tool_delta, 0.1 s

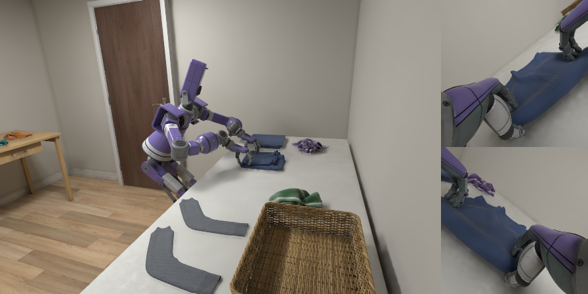R 128 591 1540, 23 97 -5, 95 -24 -20, 36, tips 14 16 124, 21 67 126, 4 68 126, -13 67 122. L 196 590 1736, 21 97 -11, -86 24 45, 36, tips 14 -15 124, 21 -67 126, 4 -67 125, -12 -65 122. Base. Camera 1393, -1 30 95, 100 5 0

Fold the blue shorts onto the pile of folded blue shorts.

R499502506498500500490t501506501i500494500m500494500r500495500 L499498507502500500490t501494500i500505499m500505500r500506500 B500500500
